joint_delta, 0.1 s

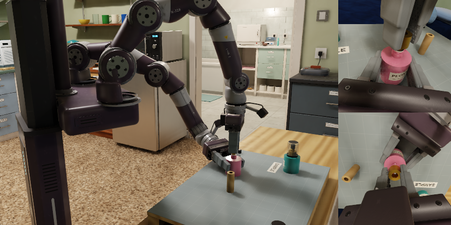R joints 20 32 29 98 1 20 -151, 406 -315 793, 0 1 -100, 76 65 0, 25. L joints -39 86 21 45 -62 -61 -156, 406 -317 734, -3 -97 -24, -100 4 -1, 50. Torso joints 659. Base. Camera -282 -1084 1189, 48 84 -26, 86 -50 -2

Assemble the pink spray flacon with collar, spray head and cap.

R499509505495501489501476 L500500500500500501499492 B500500500
